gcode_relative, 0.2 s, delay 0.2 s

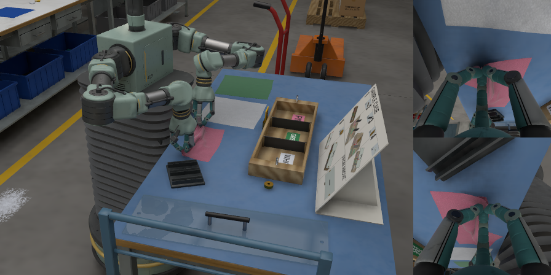R 365 -222 28, -3 19 -98, -95 30 9, 0, tips 0 -6 147, 7 7 147, -5 7 148. L 322 -19 29, 4 -19 -98, 75 66 -9, 0, tips 0 9 147, 3 -5 146, -7 -4 148. Base. Camera 1042 -1383 831, -40 78 -49, 89 46 1

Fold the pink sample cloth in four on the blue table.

T1 G91 G1 X-0.1 Y0.5 Z-0.3 A0.0 B0.0 C0.0 S17.9
T1 M100 (thumb) 0.0 -26.3 5.9
T1 M100 (index) 22.0 12.9 8.9
T1 M100 (middle) -26.1 14.9 8.9
T2 G91 G1 X0.2 Y0.5 Z0.0 A0.0 B0.0 C0.0 S18.3
T2 M100 (thumb) 0.0 22.4 5.8
T2 M100 (index) 23.0 -12.7 7.8
T2 M100 (middle) -25.1 -14.7 8.9
